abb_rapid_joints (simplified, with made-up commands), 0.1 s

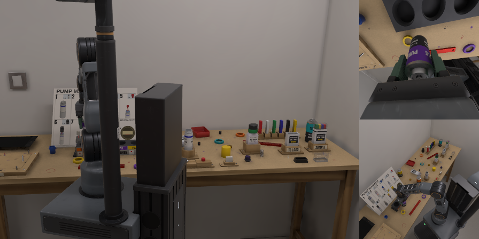R joints 57 7 118 1 56 12, 264 -307 163, 0 1 -100, -94 -35 -1, 51. Torso joints 492. Base. Camera -483 1059 647, 23 -93 -29, -97 -24 1
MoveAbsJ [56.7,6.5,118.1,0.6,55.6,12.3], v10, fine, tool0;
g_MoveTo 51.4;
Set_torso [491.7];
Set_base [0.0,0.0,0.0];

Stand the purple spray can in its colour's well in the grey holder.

MoveAbsJ [64.7,10.3,113.5,0.1,56.4,4.5], v400, fine, tool0;
g_MoveTo 41.5;
